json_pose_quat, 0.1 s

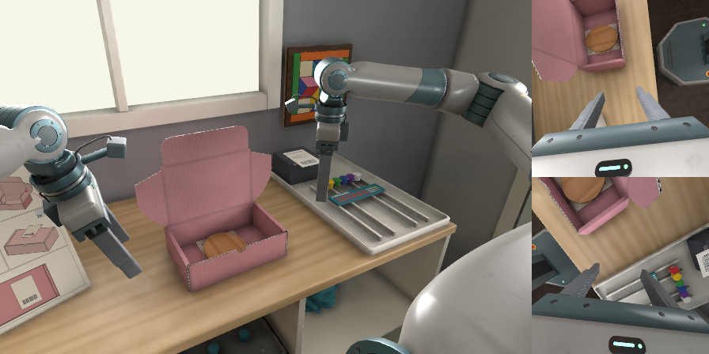R 600 -181 131, 0 0 -100, 78 -62 0, 97. L 549 277 137, 13 -33 -94, -99 -4 -12, 75. Base. Camera 13 301 534, 78 -43 -46, -48 -88 1
{"right": {"position": [0.600, -0.181, 0.131], "rotation": [0.001, -0.900, -0.435, -0.002], "gripper": 0.097}, "left": {"position": [0.549, 0.277, 0.137], "rotation": [0.073, 0.703, -0.688, 0.164], "gripper": 0.075}, "base": [0.000, 0.000, 0.000]}

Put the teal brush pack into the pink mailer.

{"right": {"position": [0.614, -0.244, 0.131], "rotation": [0.001, -0.843, -0.538, -0.002], "gripper": 0.087}, "left": {"position": [0.549, 0.278, 0.137]}}
